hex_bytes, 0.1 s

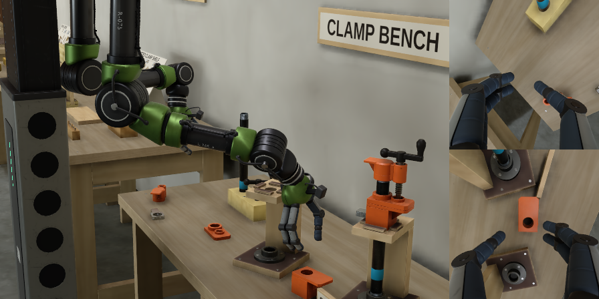R 189 608 1470, 18 97 -17, -71 2 -70, 61, tips 0 -40 145, 12 39 146, -12 39 146. L -103 558 2127, 32 91 27, -44 40 -80, 32, tips 0 25 145, 12 -24 146, -12 -24 146. Base. Camera 736, 0 26 97, 100 0 0

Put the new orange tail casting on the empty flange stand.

80C80B86D7E97ED84081F800800800800800800800800800800800800800800800BE0800800800800800800800800800800800800
